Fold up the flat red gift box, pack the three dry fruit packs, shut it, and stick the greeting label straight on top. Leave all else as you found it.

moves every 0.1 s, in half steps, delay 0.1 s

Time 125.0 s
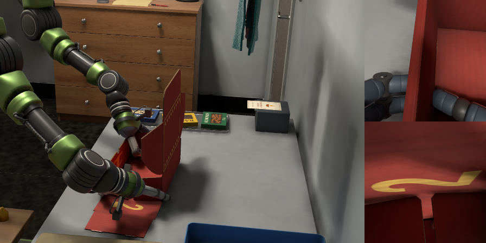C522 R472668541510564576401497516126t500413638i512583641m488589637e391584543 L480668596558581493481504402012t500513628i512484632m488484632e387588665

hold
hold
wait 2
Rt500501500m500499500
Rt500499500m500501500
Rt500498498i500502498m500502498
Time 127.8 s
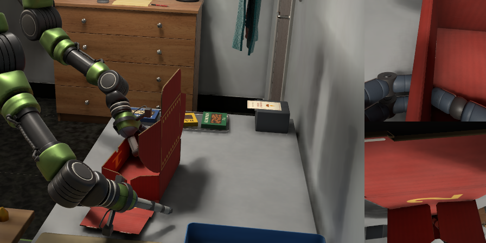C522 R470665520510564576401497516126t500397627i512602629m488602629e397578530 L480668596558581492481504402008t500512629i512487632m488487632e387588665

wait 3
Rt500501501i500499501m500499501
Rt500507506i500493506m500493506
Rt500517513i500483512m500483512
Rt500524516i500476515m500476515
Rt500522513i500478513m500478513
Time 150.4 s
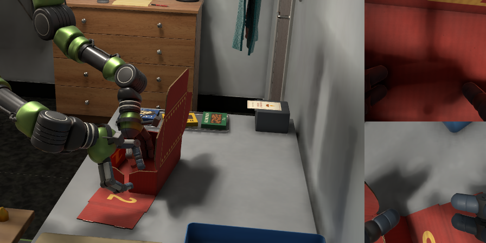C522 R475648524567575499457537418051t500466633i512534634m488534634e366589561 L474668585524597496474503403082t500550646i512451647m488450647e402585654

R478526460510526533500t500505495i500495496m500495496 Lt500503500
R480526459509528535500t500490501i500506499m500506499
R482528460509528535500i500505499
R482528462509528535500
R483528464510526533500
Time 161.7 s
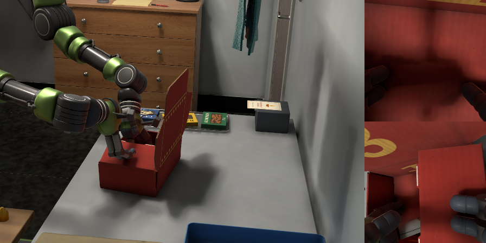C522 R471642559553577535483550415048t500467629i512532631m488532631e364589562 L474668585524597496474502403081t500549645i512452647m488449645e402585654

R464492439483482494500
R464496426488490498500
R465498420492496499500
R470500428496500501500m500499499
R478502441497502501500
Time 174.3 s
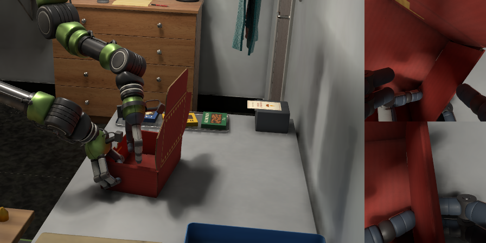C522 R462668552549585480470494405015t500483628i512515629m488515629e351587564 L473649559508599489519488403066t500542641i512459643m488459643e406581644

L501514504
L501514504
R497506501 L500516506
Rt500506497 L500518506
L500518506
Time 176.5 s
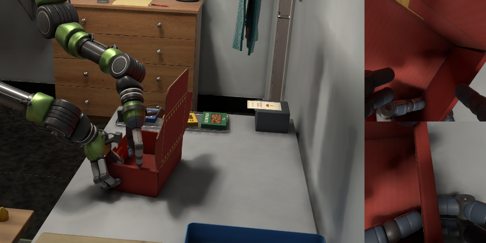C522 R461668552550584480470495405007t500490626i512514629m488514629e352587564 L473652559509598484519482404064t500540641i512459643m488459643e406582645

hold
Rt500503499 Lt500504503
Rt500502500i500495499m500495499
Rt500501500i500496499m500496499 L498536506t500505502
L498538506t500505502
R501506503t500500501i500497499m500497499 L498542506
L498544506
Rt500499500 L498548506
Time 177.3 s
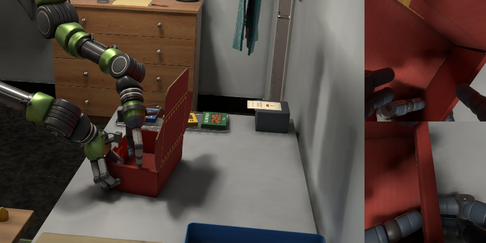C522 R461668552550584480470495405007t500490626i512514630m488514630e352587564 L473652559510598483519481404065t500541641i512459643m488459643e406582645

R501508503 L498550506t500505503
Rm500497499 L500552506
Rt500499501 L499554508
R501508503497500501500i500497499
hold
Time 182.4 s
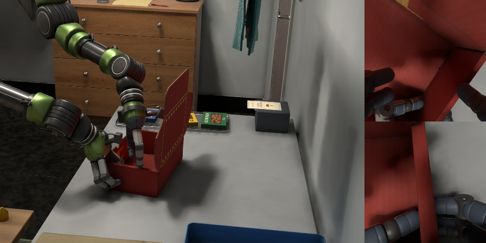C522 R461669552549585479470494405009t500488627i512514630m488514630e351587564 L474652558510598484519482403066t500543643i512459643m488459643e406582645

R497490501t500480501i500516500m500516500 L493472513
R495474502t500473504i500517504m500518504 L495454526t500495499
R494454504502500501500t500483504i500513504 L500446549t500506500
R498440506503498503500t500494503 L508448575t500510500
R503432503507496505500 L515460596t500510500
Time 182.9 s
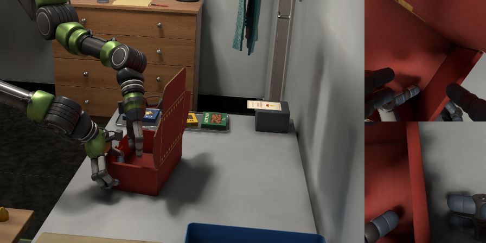C522 R462666552549585480470495405052t500463631i512531633m488532633e350587564 L473646562508599488520487403055t500532642i512459643m488459643e404583647

R509430503509494505500 L524470608
R511438504511494506500 L522480601
R509450503508496507500 L519486585
R504468501 L510492556
hold
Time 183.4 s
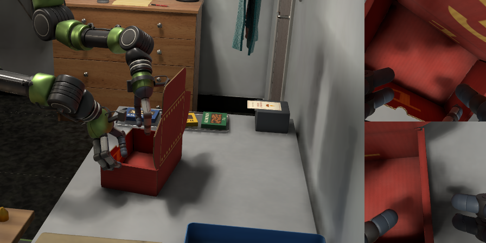C522 R463652553546588487474499404053t500464632i512534634m488534634e350587565 L477639583508599489520487403065t500541642i512459643m488459643e399586657

L499498508
hold
hold
hold
hold
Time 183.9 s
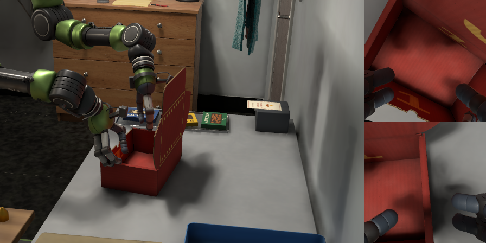C522 R463650552545588487474500404053t500464632i512534634m488534634e351587565 L478638586508599489520488403065t500542642i512459643m488459643e399586658

R499498502
R497496503 L497500501
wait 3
R497500501 Lt500501500
L497500501t500505502i500495502m500495502
Lt500513504i500486504m500484505
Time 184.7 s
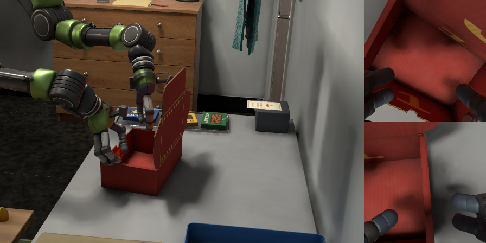C522 R463650553545588487474500404053t500464632i512534634m488534634e351587565 L478638586508599489520488403065t500542642i512459643m488459643e399586658

Lt500523505i500476505m500474505
Lt500526502i500477502m500475502
Li500480499m500485500
Lt500511499m500491499
Lt500505499i500494499
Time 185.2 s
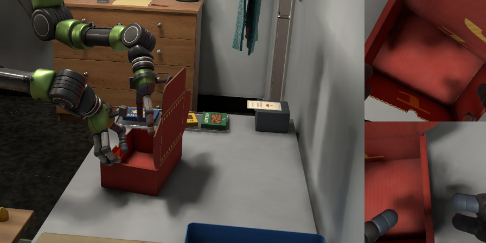C522 R463650553545588487474500404053t500464632i512534634m488534634e351587565 L478639586508599489520488403117t500567647i512435648m488432648e399586658

hold
Rt500500501
Rt500495505i500505504m500505504
Rt500482512i500518511m500518511
Rt500469513i500528513m500528513
Rt500469508i500532508m500532508
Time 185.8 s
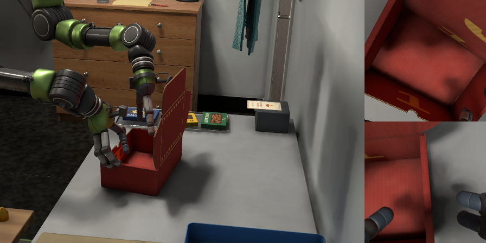C522 R463650553545588487474500404075t500453641i512545642m488545641e351587565 L478639586508599489520488403126t500575645i512426646m488426647e399586658

Ri500520503m500520503
Rt500489499i500511500m500511500
Ri500505500m500505500
hold
R498498499t500505500i500496500m500495500 L499498504501502498500t500496500i500505500m500504500
R495490490t500513500i500488500m500488500 L501496522502506494500t500495502i500504501m500503501
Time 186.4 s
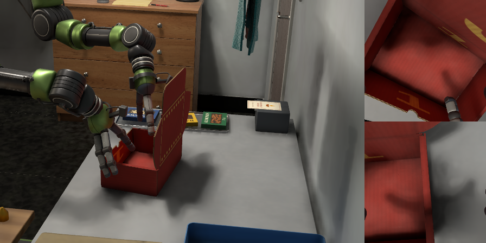C522 R463650553545588487474500404126t500425645i512574647m488574647e351587565 L478639586508599489520488403126t500575645i512426646m488426647e399586658

R492482476501500503500m500489500 L504494544503512491500t500485504i500511503m500511503
R485468457502500505500t500512500i500490499m500490499 L508488575503522484500t500497501i500502501m500502501
R483458441502500507500t500512500i500490500m500489500 L510484599505528479500t500488502i500510502m500509502
R480452431502500507500t500512500i500489500m500489500 L511482614509534475500t500506497i500497498m500497498
R478452429502500507500t500512500i500489500m500488500 L513484619509534474500t500498500i500502500m500501500
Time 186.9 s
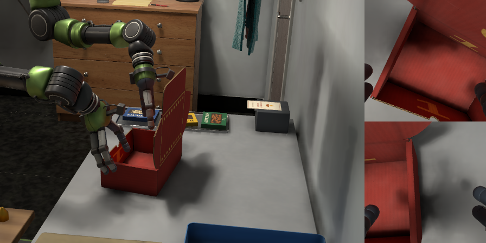C522 R461645546543590489474500403100t500441646i512558647m488558647e352587566 L480637597515598490508489401114t500565648i512435648m488434649e394587663

R478452429501500509500t500512500i500489500m500489500 L513484619509534474500t500508498i500494498m500495498
R480452429501500509500t500512500i500489500m500488500 L512484617509534474500
R488456432502502507500t500512500i500489500m500488500 L506490616510528476500
R495466435504506506500t500505500i500489500m500490500 L498498616509522480500t500502499
R512480441506514502500t500505500i500495500m500495500 L482514617507508486500
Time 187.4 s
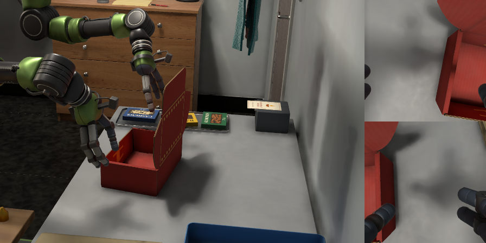C522 R457635531538592490474500403065t500460646i512542647m488541647e358588566 L483634623532594490481496402121t500570646i512432647m488431647e385589669

R525494445506518500500i500495500m500497500 L470526617507498492500
R536500447507522498500t500507499i500496499m500496499 L458536614506490496500
R539504448508524496500t500501500i500498500m500498500 L456540614506488496500
R541504451510524497500 L454540613506486496500
R541504451510524497500 L456540614506486496500
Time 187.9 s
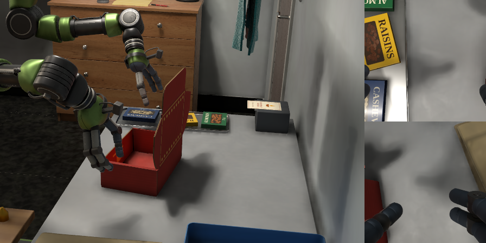C522 R463633518537593490462506408050t500467645i512534646m488534646e367589560 L477639648538592494481502402122t500570646i512431647m488431647e372588670

R541504449508524496500 L456540614505486498500
R538504452508524494500 L457540610505488498500
R534504459506520496500 L463534595505488498500
R524502468505516498500 L470526572
R513500481 L483516543503494499500
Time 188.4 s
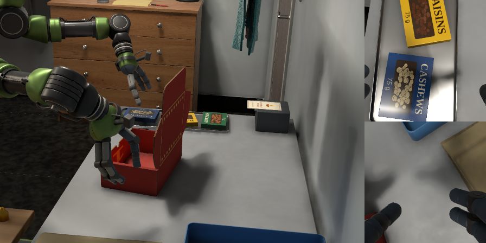C522 R472635508537592490446513417053t500465646i512535647m488534647e375588554 L468648672541591500490505401122t500570646i512431647m488431647e364587665

L491506520
L495502507502498501500
hold
hold
hold
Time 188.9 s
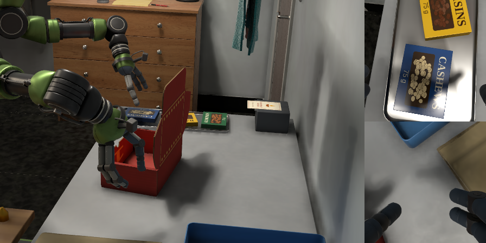C522 R474635505537592490443514419053t500465646i512535647m488534647e377588552 L465650678541591503493506400122t500570646i512431647m488431647e364587663

hold
R500498500501500498500 L501516503499502504500t500492500i500508500m500507500
L503534503499506508500t500488500i500512500m500511500
L506558506497508514500m500510500
L506570506497510516500t500497500i500502500m500501500
L507568505497506514500t500487501i500510501m500510501
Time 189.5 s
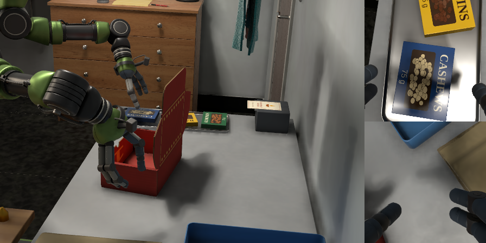C522 R474635505538592490443515419053t500465646i512535647m488534647e376588552 L466655678537593501490505401102t500560646i512442647m488440647e367587665

L501556503499504510500t500497500i500502500m500501500
L500538500t500487501i500511501m500510501
L497524501t500505499i500497499m500498499
hold
L497504501
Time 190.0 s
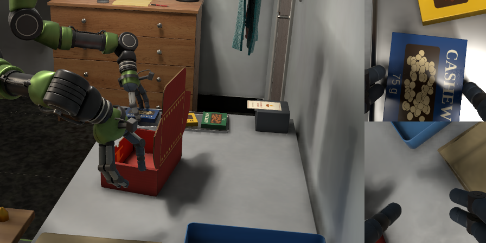C522 R474635505538592490443515419053t500465646i512535647m488534647e376588552 L467666678531595499487503401085t500550647i512449648m488447648e374588667

hold
hold
Li500499500
R497498501 Lt500496500i500505500m500503500
Lm500504500
Lt500495500i500505500m500504500
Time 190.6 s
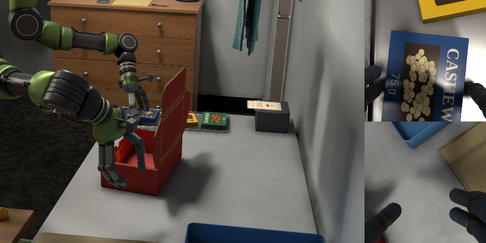C522 R474635505538592490443515419053t500465646i512535647m488534647e376588552 L467667679531595499487503401094t500556646i512446646m488444647e375588667

Lt500495500i500505500m500504500
Lt500495500i500505500m500504500
Lt500495500i500505500m500504500
Lt500495500i500505500m500504500
Lt500501500i500501500m500504500
Lt500499500m500500499
Lt500495500i500504500m500502500
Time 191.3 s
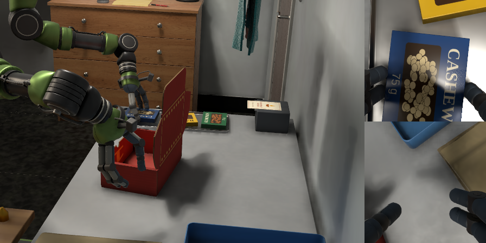C522 R474635505538592490443515419053t500465646i512535647m488534647e376588552 L467667679531595499487503401083t500551645i512451646m488451647e375588667

Lt500491500i500506500m500504500
Lt500489500i500508501m500507501
Li500508500
Lt500490500i500510500m500508500
hold
L498496499
L498488499i500509500
L496468499
L498450493499500497500
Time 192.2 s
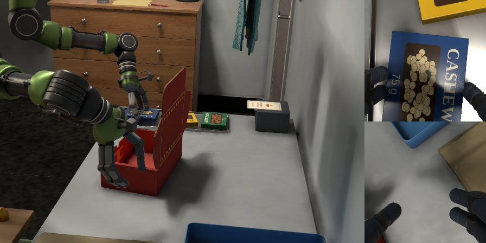C522 R474635505538592490443515419053t500465646i512535647m488534647e376588552 L467666678531595499487503401079t500548645i512452647m488451647e374588667

L509440467499502496500
L524444436499504491500
L539450408500508487500
L547456391499508485500
L550458382497510484500i500501500m500511500
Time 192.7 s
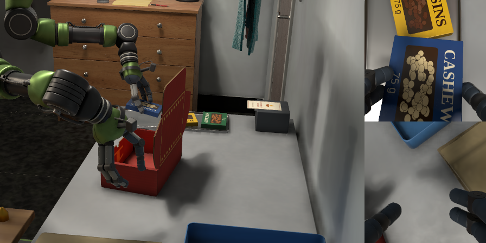C522 R474635505538592490443515419053t500465646i512535647m488534647e376588552 L470656669535594498485504401076t500547646i512457647m488450646e371588667

L552460381497508484500
L553460379497508484500
L551460378497508484500
L543464377496508486500
L531470375498508489500
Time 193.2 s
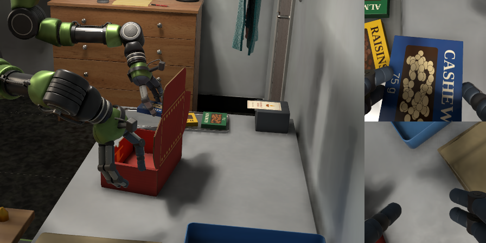C522 R474635505538592490443515419053t500465646i512535647m488534647e376588552 L482647643545589496479506402076t500547646i512457647m488450647e375588670

L506482373498506495500
L486490370497504501500
L470498369498502506500
L466500367497502508500
L464504367499502508500
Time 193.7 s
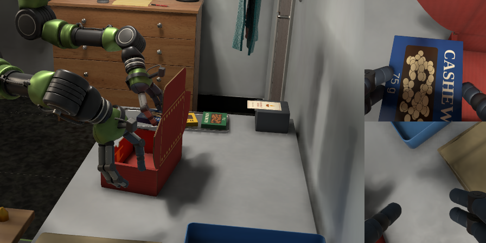C522 R474635505538592490443515419053t500465646i512535647m488534647e376588552 L483643612546588493476505403076t500547646i512457647m488450647e382589670

L466506367499502510500
L472520374501502515500
L482538383503502522500
L492566408503502520500
L498588434502502518500
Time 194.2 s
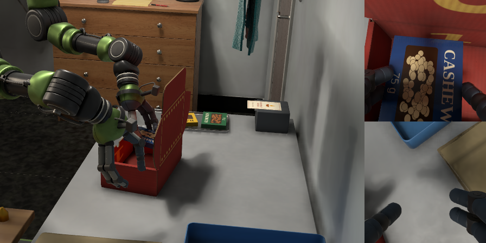C522 R474635505538592490443515419053t500465646i512535647m488534647e376588552 L478649585536593494474504403076t500547646i512457647m488450647e393587661

L501592466
L501580485
L500554500
L497532501
L499514502
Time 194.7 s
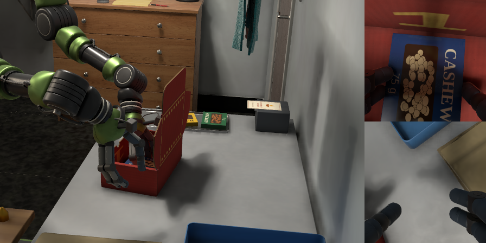C522 R474635505538592490443515419053t500465646i512535647m488534647e376588552 L478666578531595495474503404076t500547646i512457646m488450647e403584651

hold
hold
hold
L499498502500500500500
hold
hold
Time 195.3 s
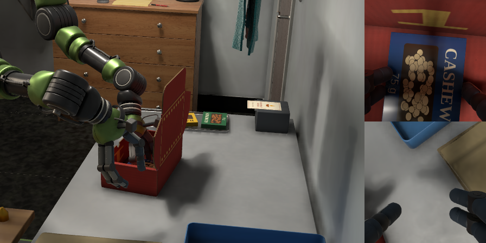C522 R474635505538592490443515419053t500465646i512535647m488534647e376588552 L478666578532595495474504404076t500547646i512457646m488450647e403584651

hold
hold
L497498501500500500500
hold
hold
Lt500494499m500508500
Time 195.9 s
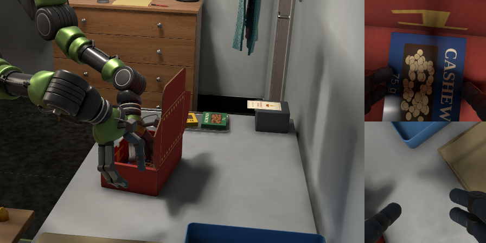C522 R474635505538592490443515419053t500465646i512535647m488534647e376588552 L478666578532595496474504404076t500547646i512457646m488450647e403584651

L499498502t500498500i500501500m500502500
Lt500501500i500499500m500499500
Lt500503500i500497500m500498500
Lt500504500i500496500m500497500
Lt500505500i500494500m500496500
Lt500512500i500482500m500488500
Lt500519500i500478500m500481500
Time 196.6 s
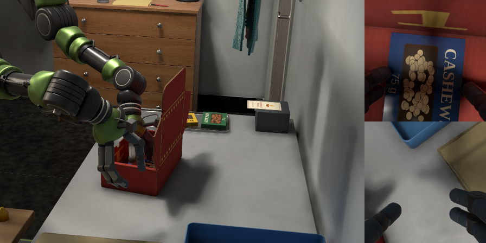C522 R474635505538592490443515419053t500465646i512535647m488534647e376588552 L478666578532595496474504404084t500551645i512453646m488446647e403584651

Li500481500m500486500
Lt500510500m500494500
hold
Lt500501500m500501500
hold
L497490503
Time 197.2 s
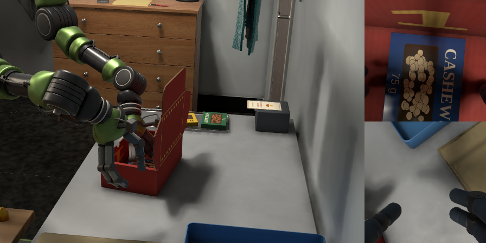C522 R474635505538592490443515419053t500465646i512535647m488534647e376588552 L478666578532595496474504404123t500570646i512430646m488430647e403584651

L496472505497500501500
L497438509
L495408520499500497500
L496398543497500490500
L496408571496500482500
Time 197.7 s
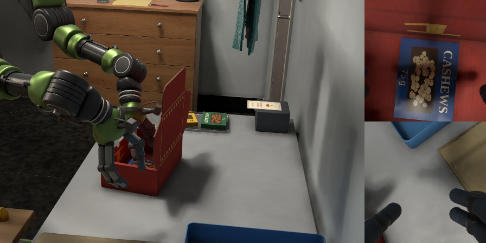C522 R474635505538592490443515419053t500465646i512535647m488534647e376588552 L478655579532595494474503404123t500570646i512430646m488431647e400585654

L504436599495500479500
L514462617497498480500
L523482627499498485500
L531490630500498489500
L533494630501498492500
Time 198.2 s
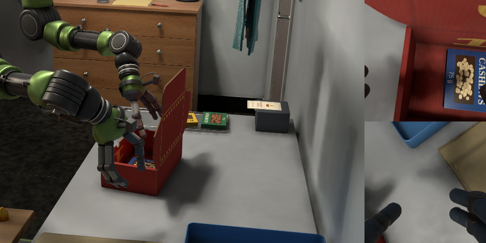C522 R474635505538592490443515419053t500465646i512535647m488534647e376588552 L480644602544589492475504403123t500570646i512430646m488431647e387588666

L533496630501498492500
L532498632503496492500
L532502632502490494500
L533508628503480499500
L536512627501468503500
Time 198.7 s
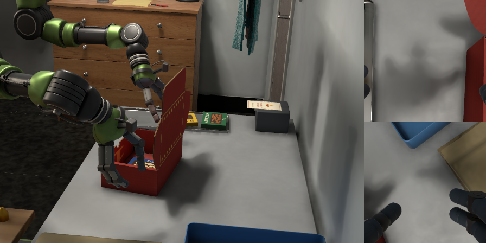C522 R474635505538592490443515419053t500465646i512535647m488534647e376588552 L488644630549587494478505402123t500570646i512430646m488431647e381589670

L539516626502460507500
L539518626501458509500
L539520626503456510500
L536520621501458509500
L531516604502464507500
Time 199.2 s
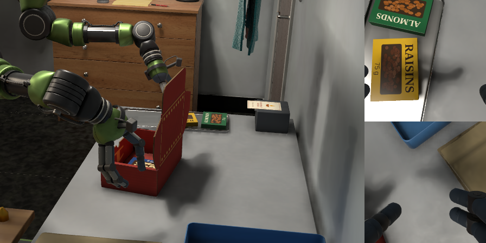C522 R474635505538592490443515419053t500465646i512535647m488534647e376588552 L496648658543590508507505400123t500570646i512430646m488431647e384589670

L522512577502472507500
L512506544
hold
hold
hold
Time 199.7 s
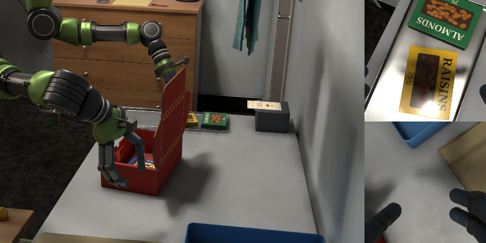C522 R474635505538592490443515419053t500465646i512535647m488534647e376588552 L500650671538591514522506403123t500570646i512430646m488431647e389588671

hold
hold
L500516500497502503500t500495500i500506500m500505500
L503534499495504507500t500488500i500513500m500512500
L505558498493506513500
L506570496493508514500t500497500i500502500m500502500
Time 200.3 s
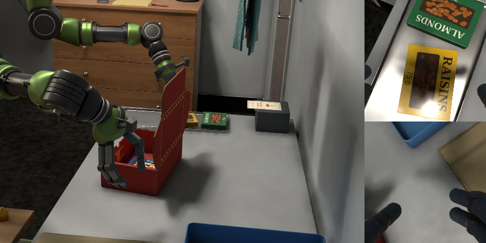C522 R474635505538592490443515419053t500465646i512535647m488534647e376588552 L500652671537592513521506402112t500565646i512436647m488436647e391588671

L503568497493508513500t500499500i500502500m500501500
L501554498t500498500i500503500m500501500
L498536499t500493501i500507501m500506501
L497524501t500500499i500501500m500499500
L497512501t500497500i500503500m500503500
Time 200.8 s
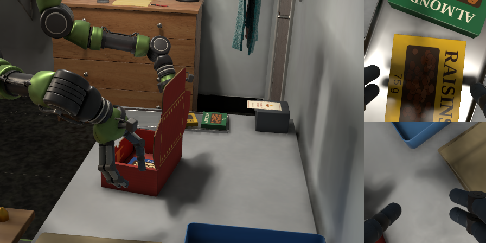C522 R474635505538592490443515419053t500465646i512535647m488534647e376588552 L501666670530595508516503401098t500558646i512444647m488442647e399587672

Lt500502499i500498499m500500499
Li500498500
Lt500501500
Li500499500
Lt500495500i500505500m500504500
Li500505500m500505500
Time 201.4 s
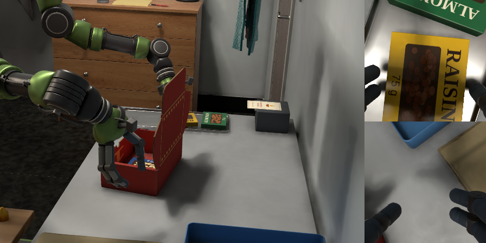C522 R474635505538592490443515419053t500465646i512535647m488534647e376588552 L501667670530595508516503401097t500558645i512443647m488443647e400587672

Lt500495500i500505500m500505500
Lt500495500i500505500m500505500
Lt500495500i500505500m500505500
Lt500495500i500505500m500505500
Lt500499500i500505500m500505500
Lt500497500i500502500m500502500
